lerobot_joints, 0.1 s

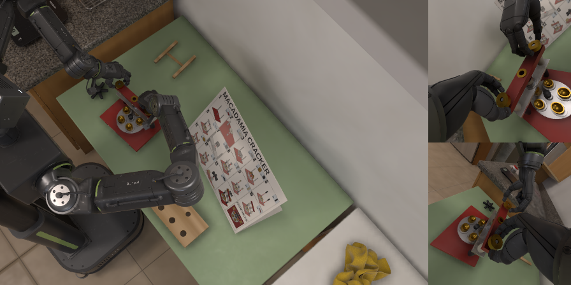R joints 106 42 -120 113 115 -36 -36, 432 -65 167, 0 -2 -100, 2 100 -2, 31, tips 13 17 104, 20 61 105, 6 61 105, -8 34 54, -19 33 48. L joints 105 42 -119 136 45 -62 89, 418 80 167, -1 0 -100, -94 34 1, 32, tips 13 -17 104, 20 -62 106, 5 -61 105, -8 -34 55, -17 -32 48. Torso joints 740. Base. Camera 155 -612 1550, 25 21 -94, 74 -67 4
{"right_j1.pos": 106.4, "right_j2.pos": 42.1, "right_j3.pos": -120.4, "right_j4.pos": 113.4, "right_j5.pos": 115.3, "right_j6.pos": -35.6, "right_j7.pos": -35.7, "right_grip.pos": 39, "right_thumb_x.pos": 12.6, "right_thumb_y.pos": 17.3, "right_thumb_z.pos": 104.1, "right_index_x.pos": 20.0, "right_index_y.pos": 61.2, "right_index_z.pos": 105.2, "right_middle_x.pos": 5.6, "right_middle_y.pos": 61.4, "right_middle_z.pos": 105.4, "right_ring_x.pos": -8.4, "right_ring_y.pos": 34.4, "right_ring_z.pos": 54.3, "right_little_x.pos": -18.6, "right_little_y.pos": 33.3, "right_little_z.pos": 47.5, "left_j1.pos": 105.3, "left_j2.pos": 42.0, "left_j3.pos": -118.7, "left_j4.pos": 135.8, "left_j5.pos": 45.2, "left_j6.pos": -62.5, "left_j7.pos": 88.8, "left_grip.pos": 39, "left_thumb_x.pos": 12.8, "left_thumb_y.pos": -17.2, "left_thumb_z.pos": 104.4, "left_index_x.pos": 20.1, "left_index_y.pos": -61.7, "left_index_z.pos": 105.6, "left_middle_x.pos": 4.9, "left_middle_y.pos": -61.4, "left_middle_z.pos": 105.1, "left_ring_x.pos": -8.0, "left_ring_y.pos": -33.6, "left_ring_z.pos": 54.7, "left_little_x.pos": -17.4, "left_little_y.pos": -31.9, "left_little_z.pos": 48.4, "t1.pos": 740.2, "forward.pos": 0.0, "left.pos": 0.0, "turn_left.pos": 0.0}

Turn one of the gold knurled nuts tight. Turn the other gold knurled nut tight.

{"right_j1.pos": 96.7, "right_j2.pos": 36.2, "right_j3.pos": -108.6, "right_j4.pos": 98.7, "right_j5.pos": 130.7, "right_j6.pos": -62.3, "right_j7.pos": -78.1, "right_grip.pos": 39, "right_thumb_x.pos": 12.0, "right_thumb_y.pos": 17.2, "right_thumb_z.pos": 104.0, "right_index_x.pos": 20.0, "right_index_y.pos": 61.3, "right_index_z.pos": 105.2, "right_middle_x.pos": 5.6, "right_middle_y.pos": 61.3, "right_middle_z.pos": 105.4, "right_ring_x.pos": -8.4, "right_ring_y.pos": 34.4, "right_ring_z.pos": 54.4, "right_little_x.pos": -17.6, "right_little_y.pos": 33.3, "right_little_z.pos": 48.2, "left_j1.pos": 108.7, "left_j2.pos": 31.3, "left_j3.pos": -120.9, "left_j4.pos": 134.7, "left_j5.pos": 50.5, "left_j6.pos": -76.1, "left_j7.pos": 115.9, "left_grip.pos": 40, "left_thumb_x.pos": 12.9, "left_thumb_y.pos": -17.0, "left_thumb_z.pos": 104.4, "left_index_x.pos": 20.4, "left_index_y.pos": -61.1, "left_index_z.pos": 105.6, "left_middle_x.pos": 4.9, "left_middle_y.pos": -61.5, "left_middle_z.pos": 105.0, "left_ring_x.pos": -8.0, "left_ring_y.pos": -33.7, "left_ring_z.pos": 54.9, "left_little_x.pos": -17.4, "left_little_y.pos": -32.0, "left_little_z.pos": 49.4, "t1.pos": 740.4, "forward.pos": 0.0, "left.pos": -0.2, "turn_left.pos": 0.0}
